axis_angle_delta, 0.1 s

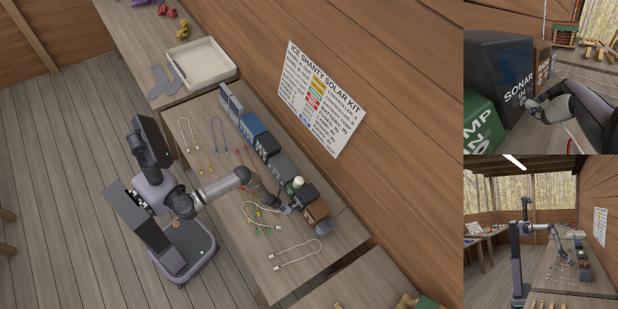R 550 -452 849, 69 -13 -72, -18 -98 0, 1, tips 14 30 104, 14 50 105, 5 37 53, -9 36 47. Base. Camera -97 -586 2340, 37 36 -86, 70 -71 1

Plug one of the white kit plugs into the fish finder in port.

position: 0.1 -0.1 0.0; rotation: -0.32 -0.79 -0.52 0.1; gripper: 0.0; thumb: 0.6 2.4 -1.1; index: 0.4 -2.6 -1.3; middle: 0.0 0.0 0.0; ring: 0.0 0.0 0.0
base: 0.0 0.0 0.0
